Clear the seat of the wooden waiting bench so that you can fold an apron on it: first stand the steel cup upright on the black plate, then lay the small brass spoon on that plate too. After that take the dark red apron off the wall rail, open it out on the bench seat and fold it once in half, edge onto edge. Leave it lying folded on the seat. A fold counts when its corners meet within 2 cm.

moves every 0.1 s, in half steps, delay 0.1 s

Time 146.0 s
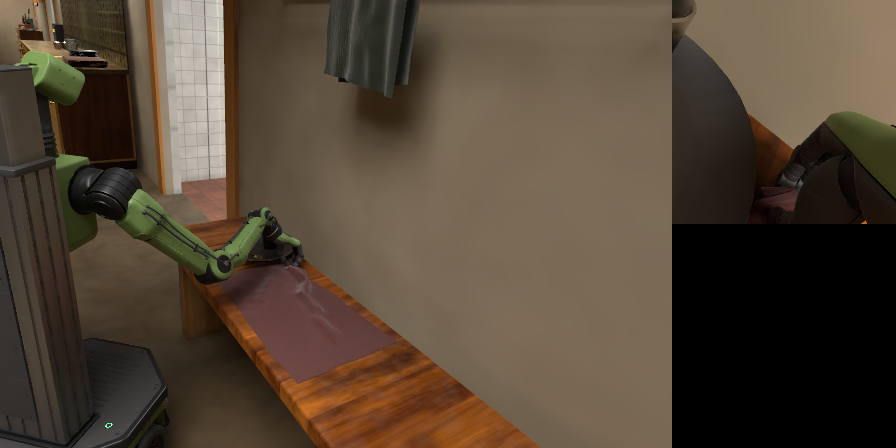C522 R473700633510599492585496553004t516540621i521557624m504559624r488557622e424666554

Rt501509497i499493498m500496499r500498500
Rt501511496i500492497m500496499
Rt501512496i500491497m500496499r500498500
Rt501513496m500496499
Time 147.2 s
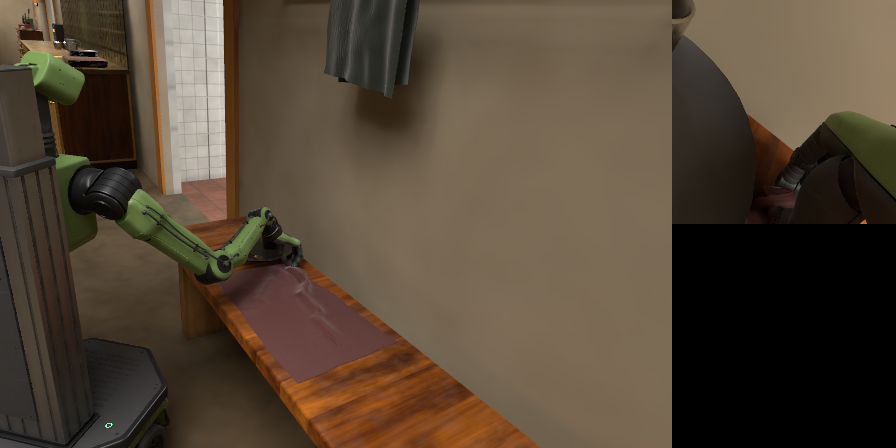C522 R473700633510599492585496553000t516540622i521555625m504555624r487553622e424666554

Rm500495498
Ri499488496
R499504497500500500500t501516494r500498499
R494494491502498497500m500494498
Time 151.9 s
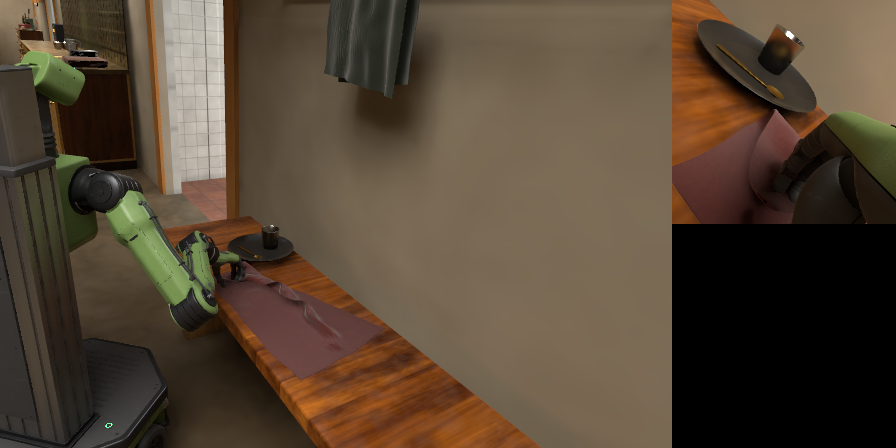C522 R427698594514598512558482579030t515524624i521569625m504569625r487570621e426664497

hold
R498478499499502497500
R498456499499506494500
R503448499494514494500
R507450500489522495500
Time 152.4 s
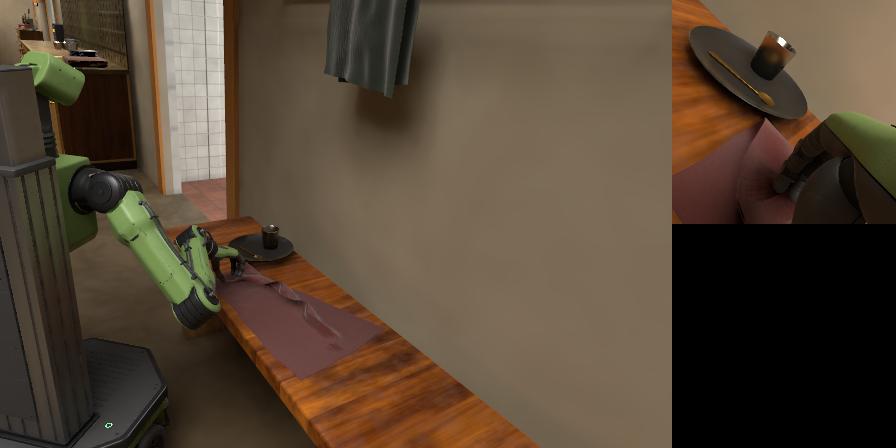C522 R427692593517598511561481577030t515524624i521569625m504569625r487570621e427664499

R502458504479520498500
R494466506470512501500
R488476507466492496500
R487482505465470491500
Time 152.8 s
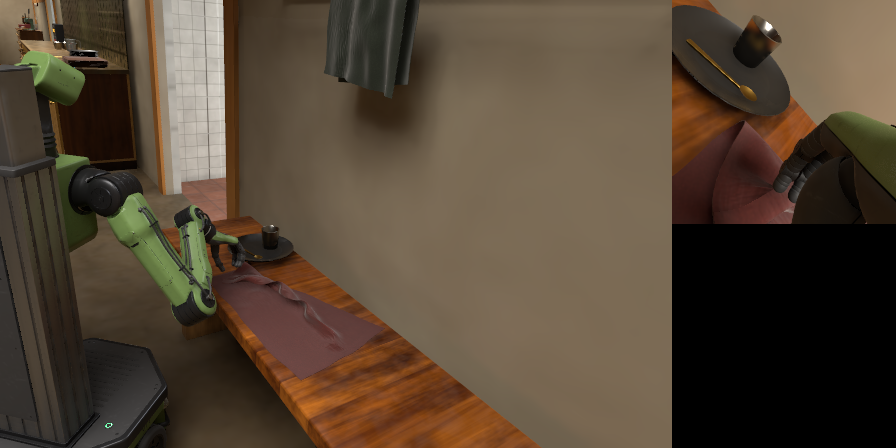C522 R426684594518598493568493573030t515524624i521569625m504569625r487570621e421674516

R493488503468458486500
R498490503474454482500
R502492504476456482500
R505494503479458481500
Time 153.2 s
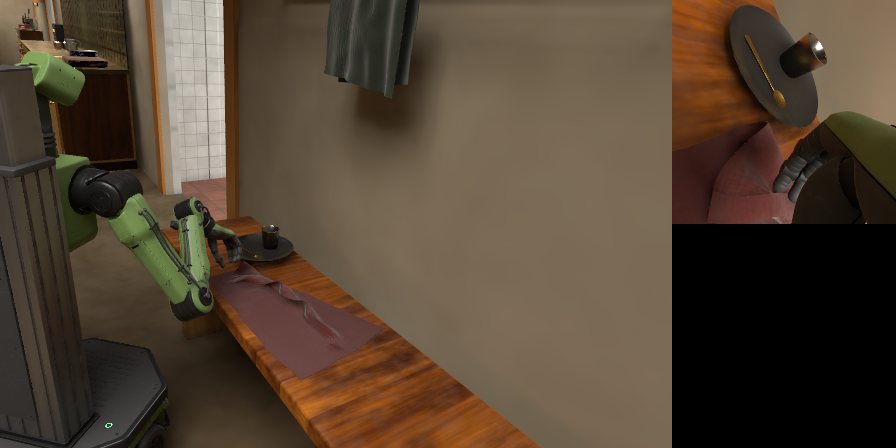C522 R426681594534592479543505590030t515524624i521569625m504569625r487570621e416678525

R503496502484466484500
R502496501491478489500
R502498501496490495500
hold
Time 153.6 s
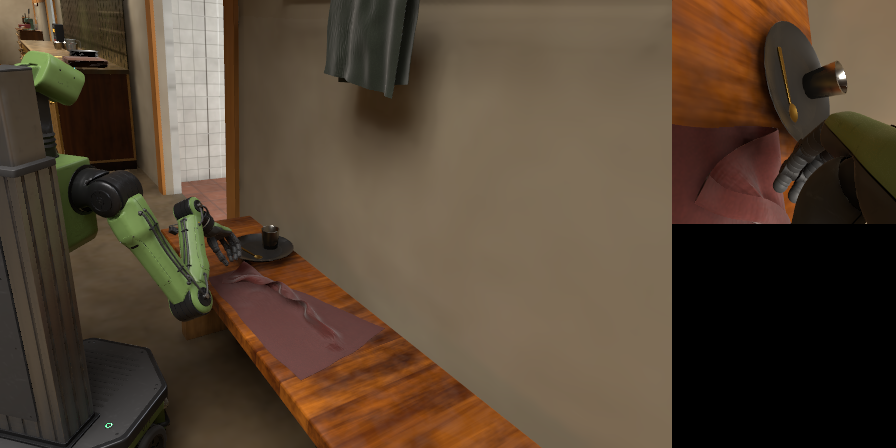C522 R427679594548585479523511597030t515524624i521569625m504569625r487570621e416678526

R500500500500500500500
hold
R503500502501500498500t500496500i500504500m500504500r500504500
R518498510509500494500t500495500m500505500r500505500
R538494519517500490500t500496500
R562492530526498484500
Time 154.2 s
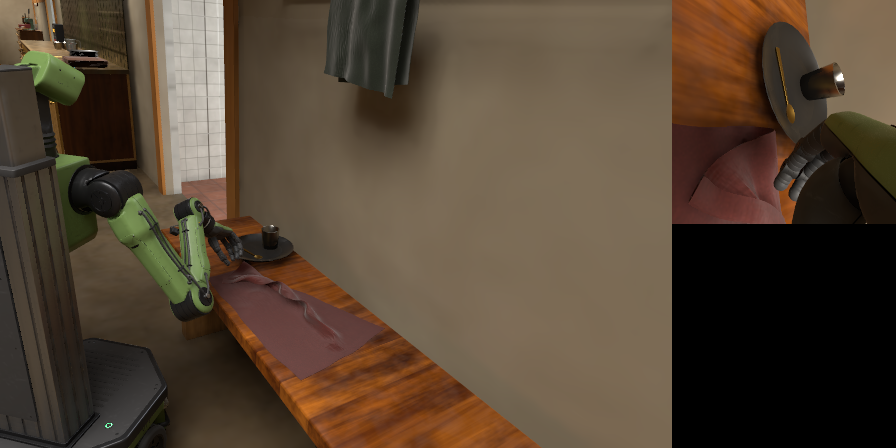C522 R429679596550585481523508597036t515521624i521572625m504572625r487573622e418677524

R581492538532496481500
R591494540533494484500
R596494541531490487500
R597496539527486492500
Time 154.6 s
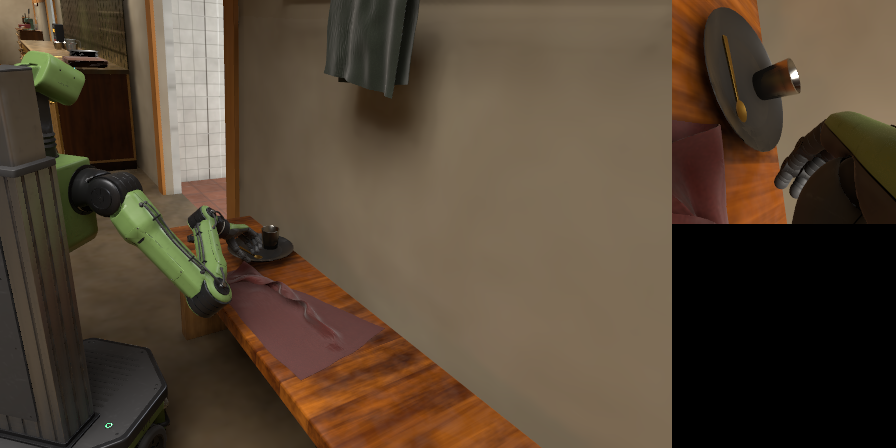C522 R445678604560580500521485597039t515520624i521573625m504574625r487575622e433663513

R598496537524484497500
R596498533519482503500
R594498530514482507500
R592500521511484512500
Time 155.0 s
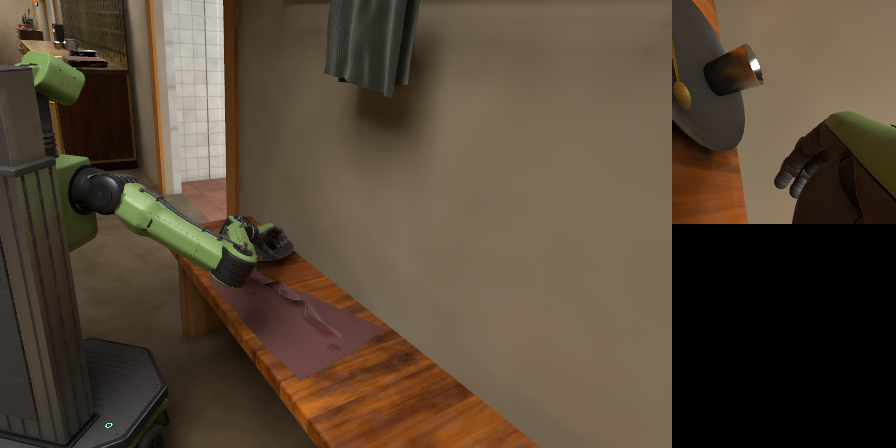C522 R466677613561577520509468594039t515520624i521573625m504574625r487575622e450636508

R588500513508484517500
R583500503503482521500
R578500492500484524500
R574500480499486526500
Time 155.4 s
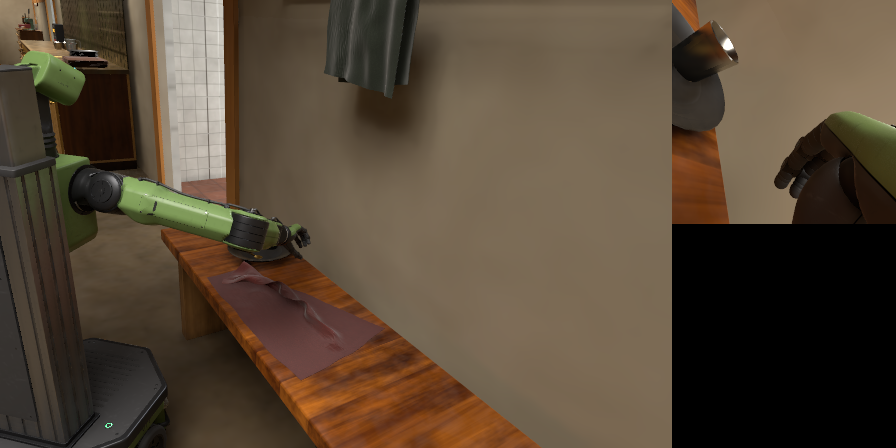C522 R485678616548582531502464593039t515520624i521573625m504574625r487575622e456615512

R570498468496488527500
R569498452495492528500
R567496437493494532500
R569496416490500532500
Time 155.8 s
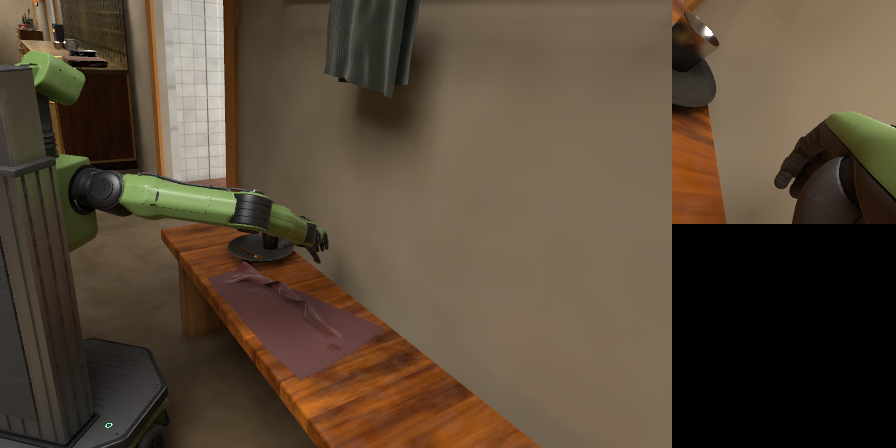C522 R501678609527591533501466594039t515520624i521573625m504574625r487575622e458607516

R570496400489506531500
R568496389489514527500
R566498385487520523500
R564500384485526519500
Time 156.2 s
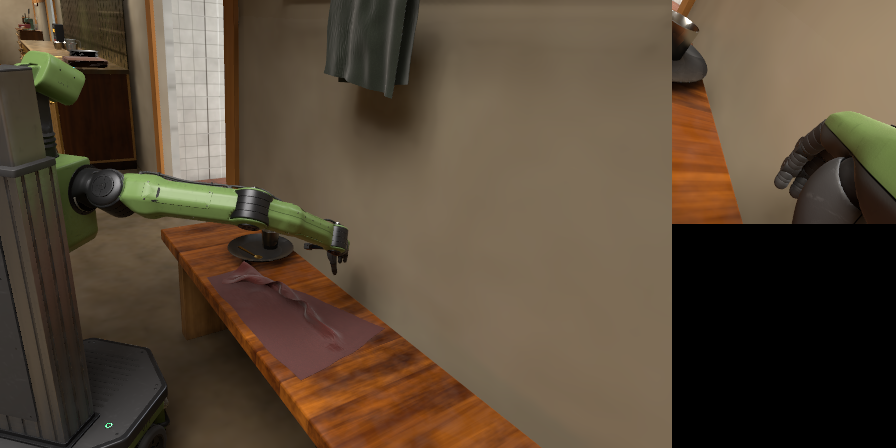C522 R515677588507597525512474596039t515520624i521573625m504574625r487575622e458606517

R566502385484534513500
R566502388483540508500
R565502387481542504500
R561504396481542499500
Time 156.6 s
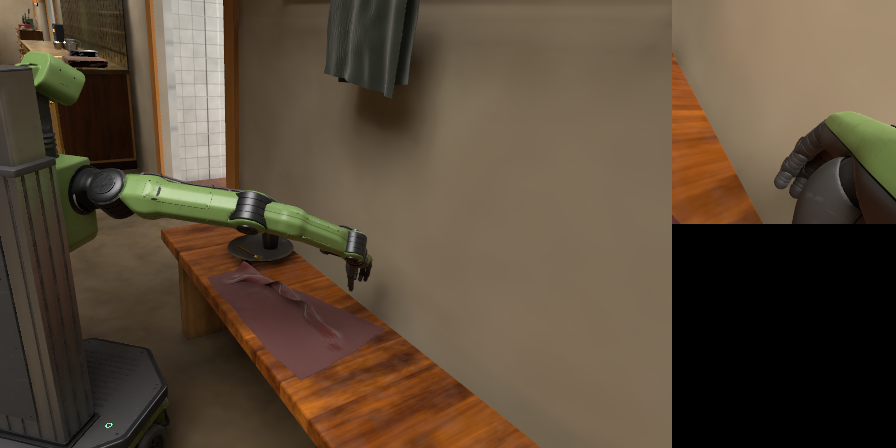C522 R531677559501599512541489591039t515520624i521573625m504574625r487575622e457608516

R553504411483540496500
R540504433487532494500
R528502456492522494500
R515500478495512497500
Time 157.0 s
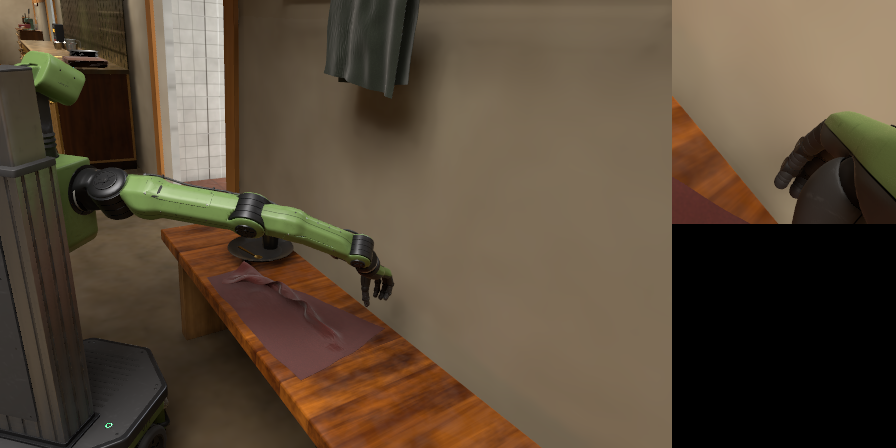C522 R541678543504600502562496579039t515520624i521573625m504574625r487575622e457609515

hold
hold
hold
R500502500
R500510500e500510500
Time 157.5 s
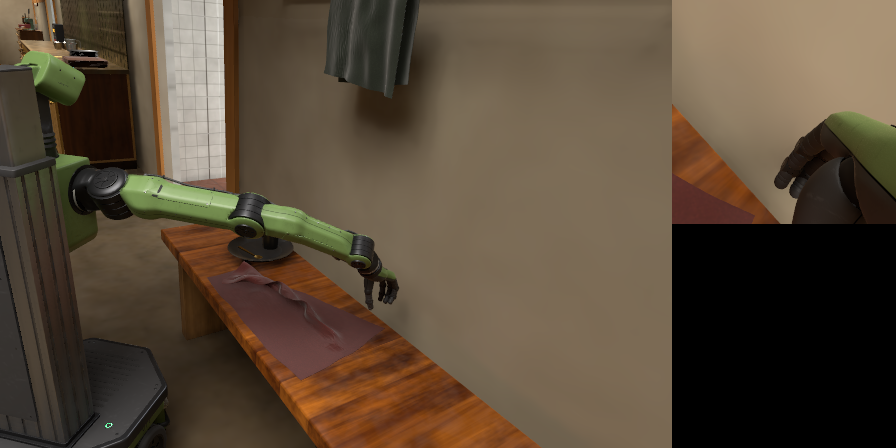C522 R543678540506600499566497575039t515520624i521573625m504574625r487575622e457609515

R500526500e500528500
R500540500e500540500
R500540500e500542500
R500532500e500534500
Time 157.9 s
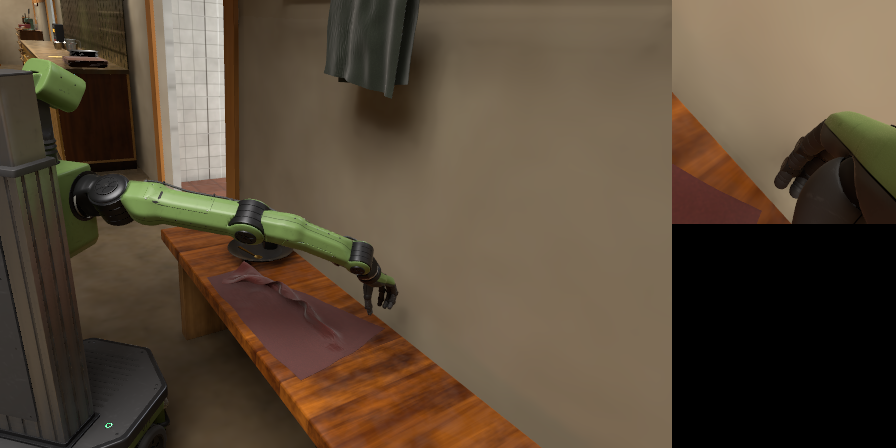C522 R543683540506600499566497575039t515520624i521573625m504574625r487575622e457614515

R500516500e500520500
hold
hold
hold
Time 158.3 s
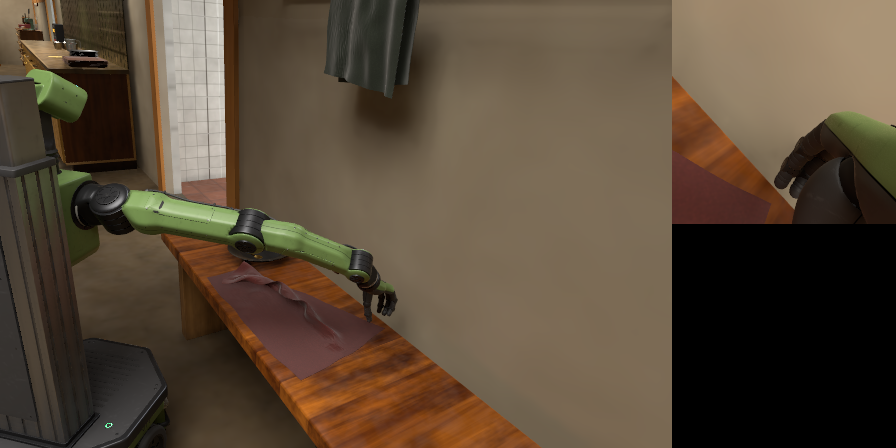C522 R543688540506600499566497575039t515520624i521573625m504574625r487575622e457619515

hold
R498524503498502496500
R497546505494506494500
R498548503494506491500
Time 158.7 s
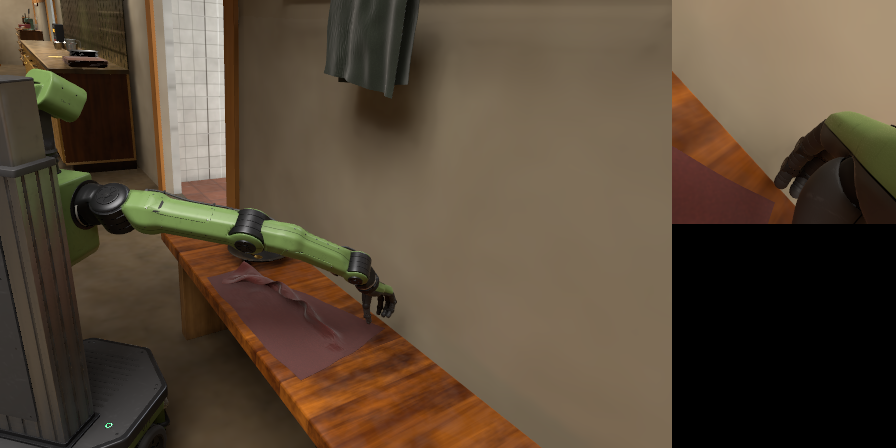C522 R542693540508600497567497574039t515520624i521573625m504574625r487575622e457619515

R499538502494506491500
R499530502496506492500
R499522502494504494500
R498512499
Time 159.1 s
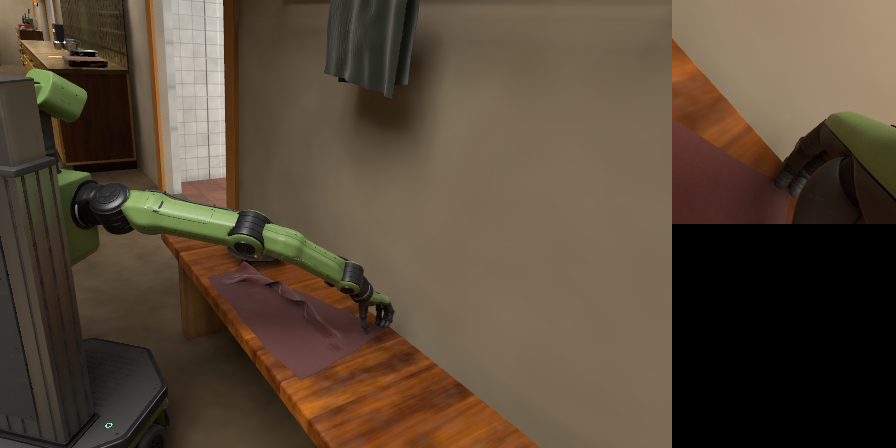C522 R542699541513599493570496571039t515520624i521573625m504574625r487575622e457620514

R498506499
hold
hold
Rt500506500i500495500m500495500r500492500
Rr500490500
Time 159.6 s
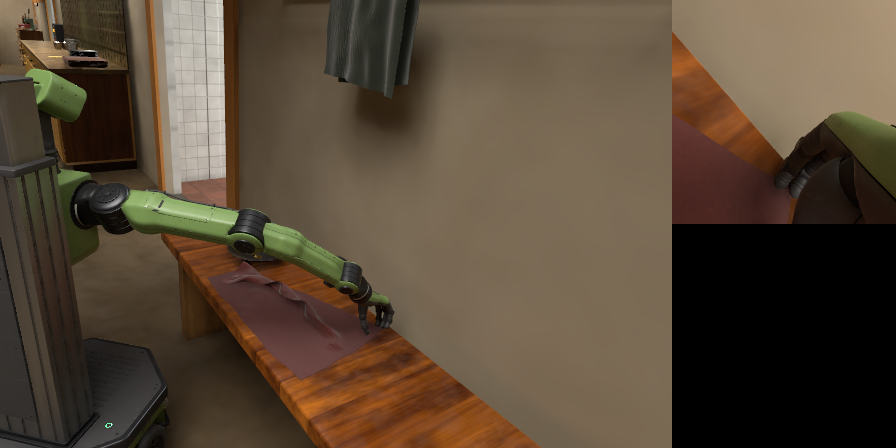C522 R542699541514599492570496571037t515520624i521572625m504573625r487573622e457619515

Ri500495500m500495500r500495500
Rt501505500i500495500m500495500r500496500
Ri500496500m500495500r500498500
Rt501505500i500497500
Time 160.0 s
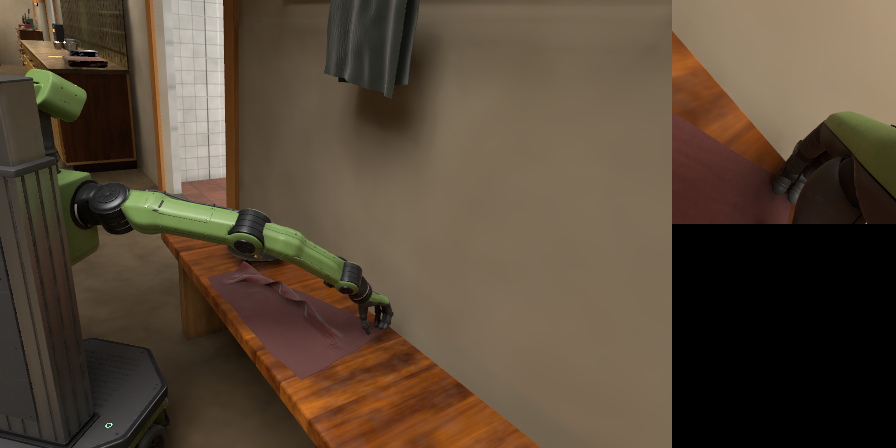C522 R542699540514599492570496571027t514524624i521566625m504567625r487566622e457620515

Rt501502500i500499500m500499500r500497500
Rt501508498i500496499m500498499r500494500
Rt501504500i500499500m500499500r500501500
Rt501506499i500497499m500498499r500497500
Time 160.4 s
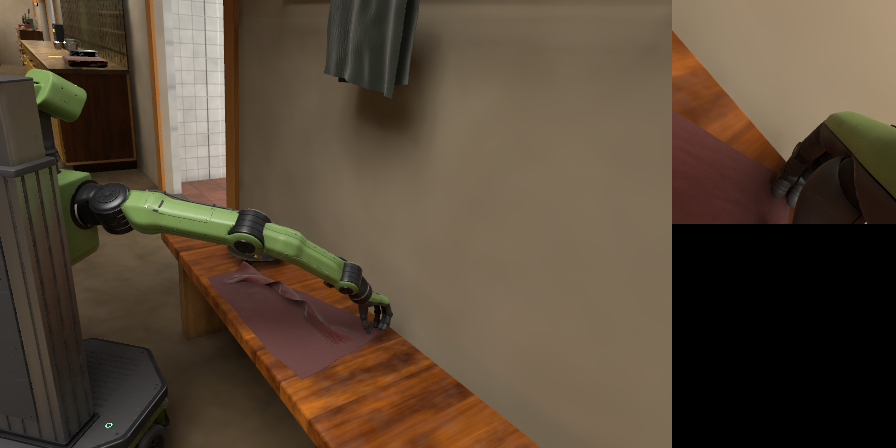C522 R542699540514599492570496571020t514528624i521563625m504564625r487561622e457620515

Rt502510498i499495499m500497499
Rt503517495i499491497m500495498r500496500
Rt503517494i499491497m500495498r500497500
Rt502512495i500492497m500496499
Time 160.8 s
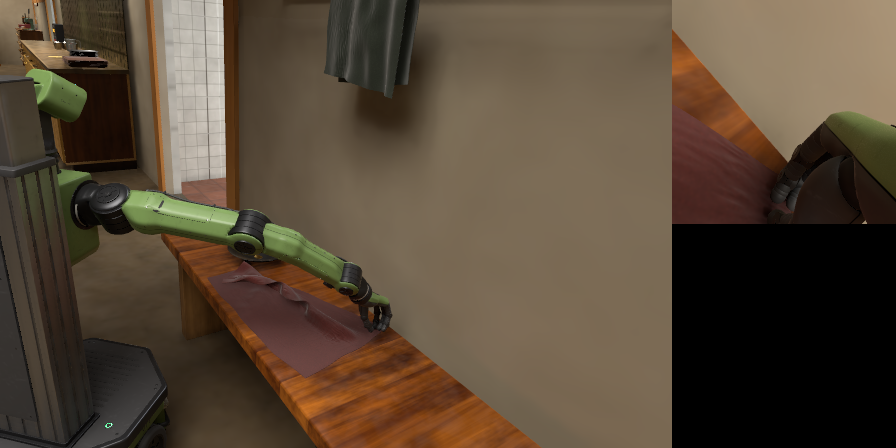C522 R542700540514599492570496571002t516541621i520556623m504560623r487559622e457620514

Rt501507498i500495499m500497500r500498500
R500500500t499489505i501504503m500502503r500496500
Rt499492505i500502503m500499503r500495500
Rt499495504i500500502m500498502r500495500
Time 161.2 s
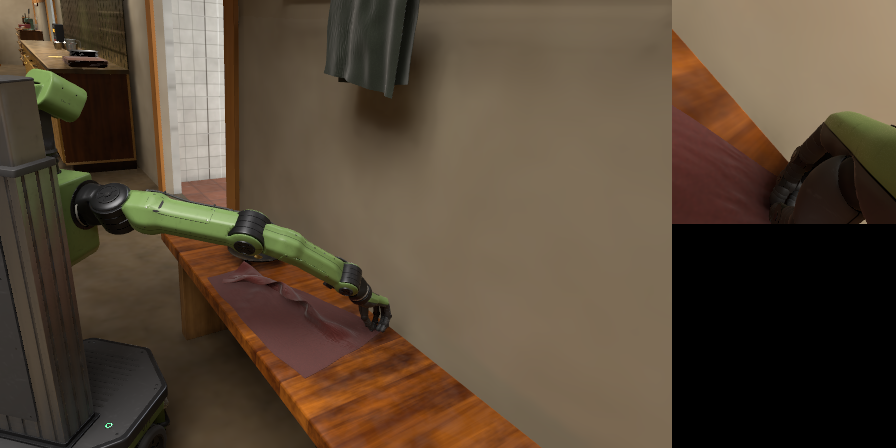C522 R542700540514599492570496571001t516540622i521555624m504558625r487555622e457620514

Rt499501502i500498501m500495500r500494500
Rt499503500i500496500m500494499r500494500
Rt500505500i500495499m500494499
Rt500505500i500495499m500495500
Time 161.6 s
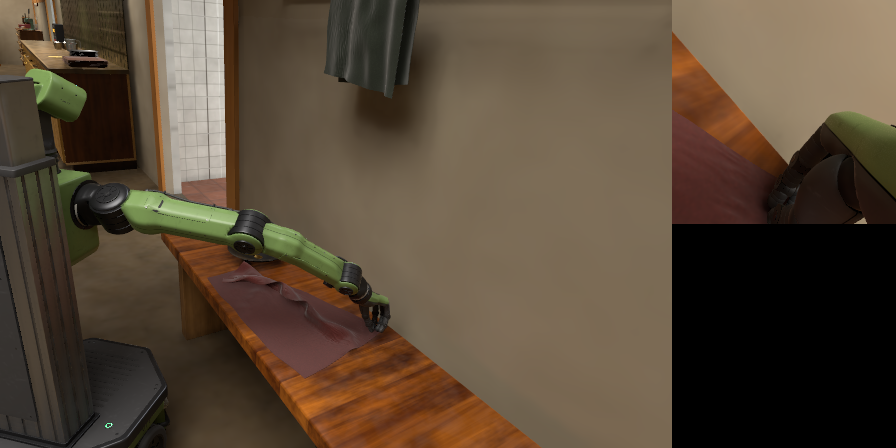C522 R542699541514599492570496571000t515542624i521553626m504551625r487547622e457620514

Ri500495499m500495500
Rt500505500
Rt501505498i500497499m500498499
Rt501514495i499492497m501496497
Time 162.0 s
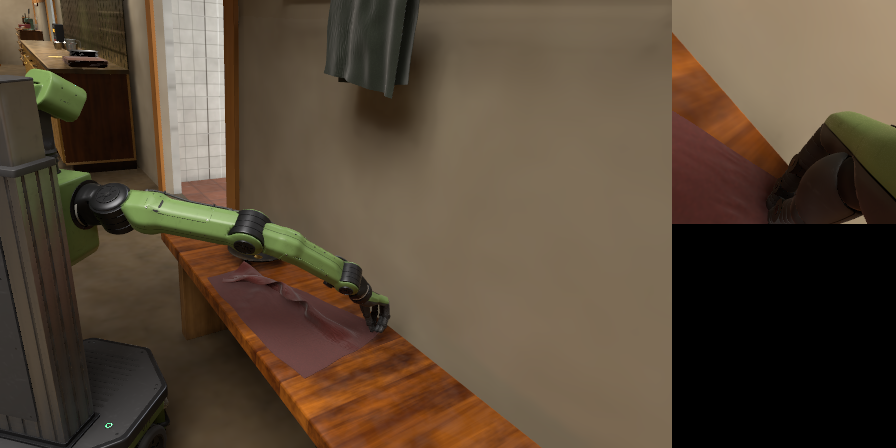C522 R542699541514599492570496571000t515543626i521551626m504549626r487547622e457620514

Rt503524491i499486495m501492496
Rt503525490i498485494m501491496
hold
hold
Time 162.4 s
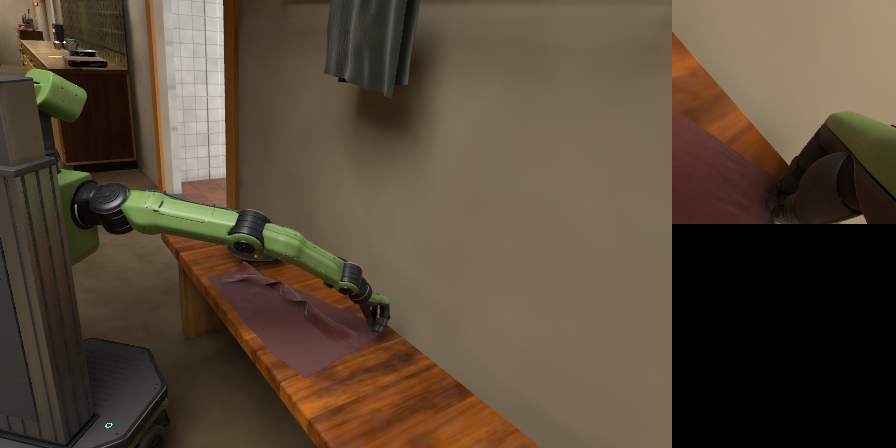C522 R542700541514599492570496571000t512545625i518551626m503548626r487547622e457620514

hold
hold
hold
hold
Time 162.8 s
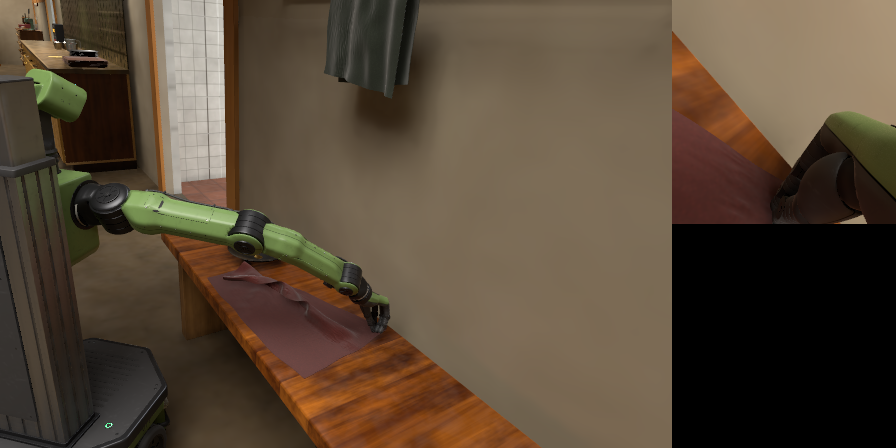C522 R542700541514599492570496571000t512545625i517551626m503549626r487547622e457620514

hold
R500490500502498504500
R500478500506494506500m501492496r500501500
R504474501502492501500t504512496i503493498m500501499r499508501
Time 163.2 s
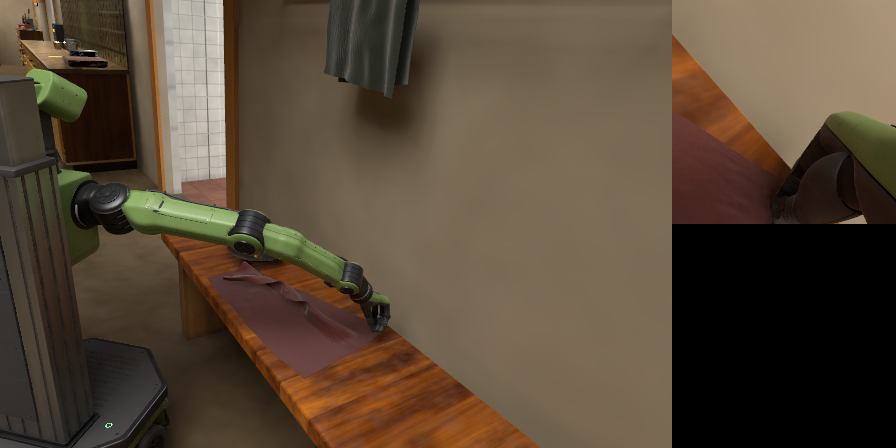C522 R542698541512599494569496572000t512545625i517551626m503548626r487547622e457620514

R509478501495492497500t503488500i503509500m500517500r499519502
R506486502495494497500t503473500i501526500m499529501r499526500
Rt503475500i501525499m500522500r500523499
R501500498t501480499i501518499m502514498r501514498
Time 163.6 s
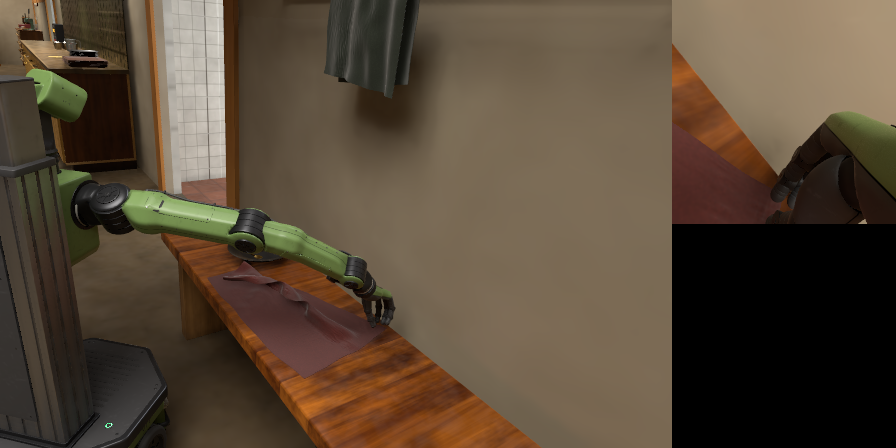C522 R544694541514599493565497576025t515529625i520567626m502570627r486569623e457619515

Rm502506498r501507499
hold
hold
R503506507496498495500
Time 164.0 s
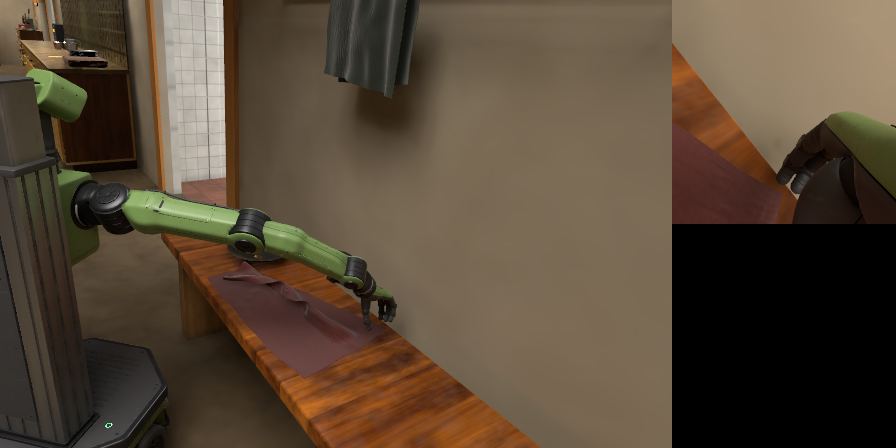C522 R544695541514599493565496575048t515515624i521578625m504579625r487579621e457619515

R505514511491496489500
R503518509492496487500
R503518507492500490500
R501516503496502492500
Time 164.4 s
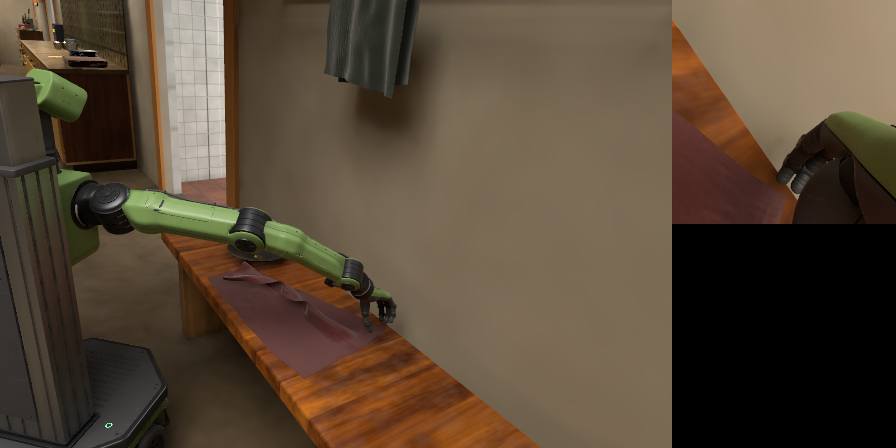C522 R545698542521597488564495577049t515515624i521578625m504579625r487579621e457619516

R499514502496502495500
R498510499499502497500
hold
hold
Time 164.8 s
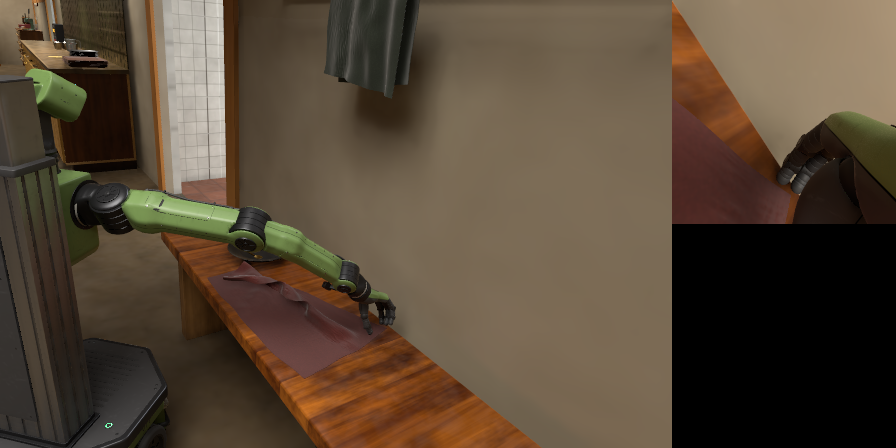C522 R545699542525596486565495576049t515515624i521578625m504579625r487579621e457619516

R500506500500500500500t500504500i500496500m500496500r500496500
Rt500505500i500495500m500490500r500495500
Rm500496500r500495500
Ri500496500m500496500r500495500
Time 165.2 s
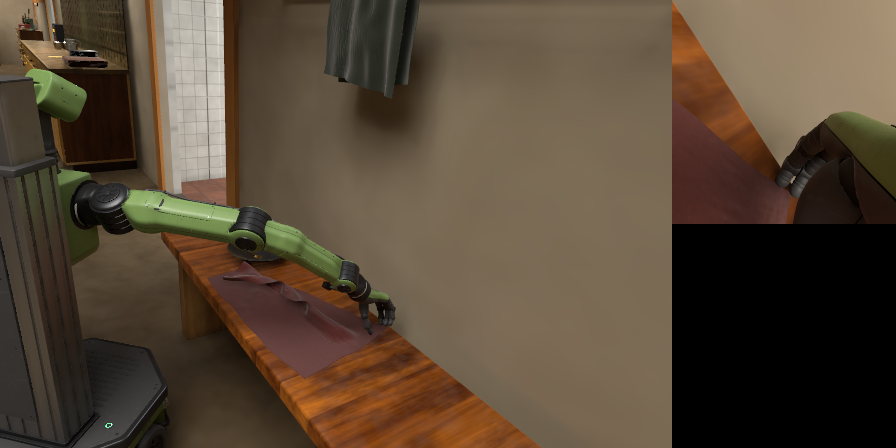C522 R545699542525596485565495576042t513517624i521575625m504573625r487575621e457619516

R498504499t502504500i500496500m500497500r500495500
Ri500496500
Rt502504500i500498500m500499500r500495500
Rt502513499i500494499m500498500r500496500
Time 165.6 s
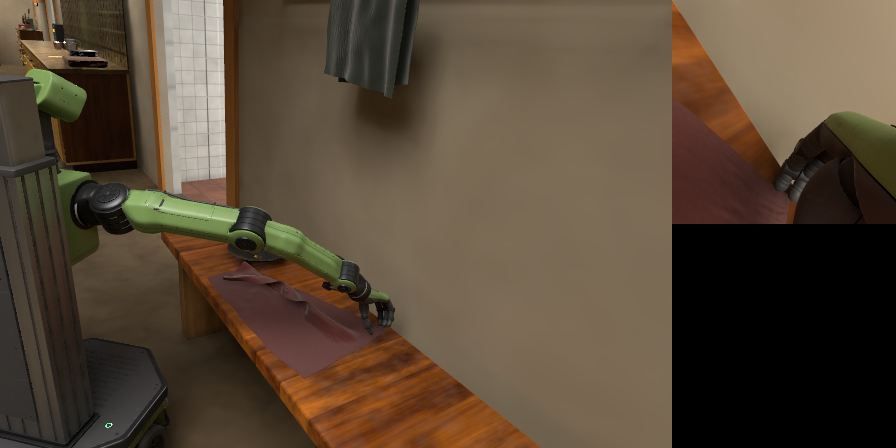C522 R545699542525596485565495576037t513518624i521570625m504569625r487570621e457619516

R498504499t503521496i500490498m500495499r500496500
Rt503522495i500489497m500494498r500497500
Ri500491498m500494498r500495500
Rt500503500i500497500m500496500r500495500
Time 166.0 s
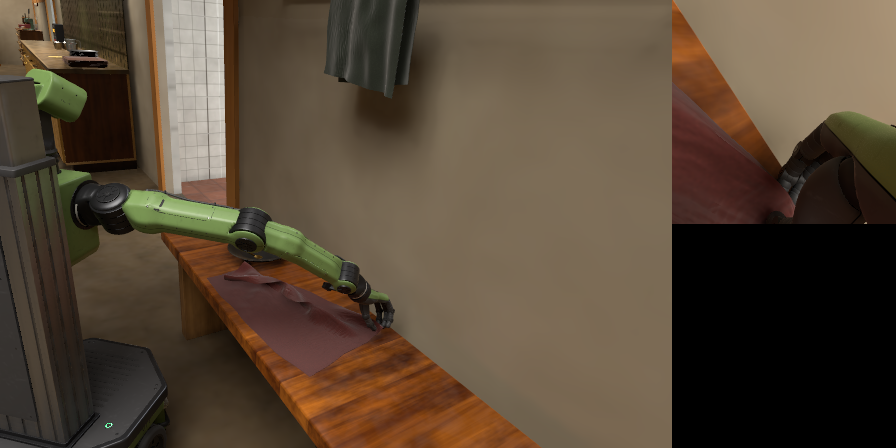C522 R545700542525596485565495576009t516538620i521560623m504564623r487565621e457619516

Rt499492503i500503501m500499501
Rt499493503i500502501r500497500
Rt500500501i500498500m500498500r500497500
Rt501509498i500495500m500496500
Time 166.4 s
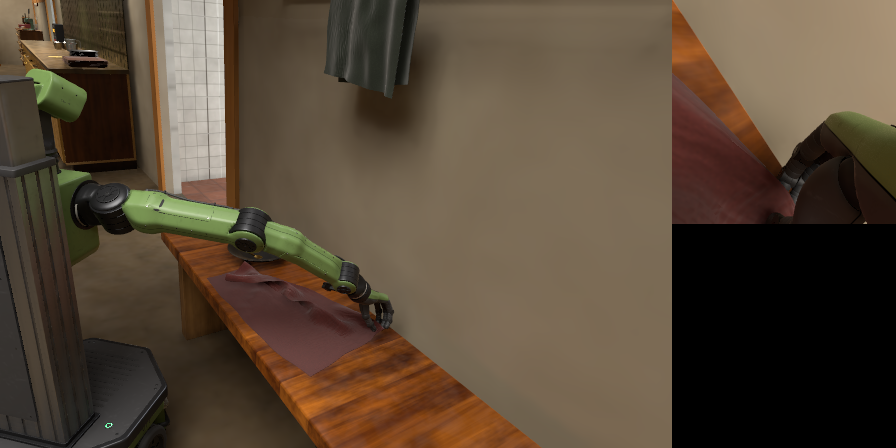C522 R545700542525596486565495576011t515535622i521560623m504562624r487560622e457619516

Rt501512496i500493498m500495499r500498500
Rt501512496i500492498m500494499r500497500
Rt501511496i499492498
Rm500496499r500498500
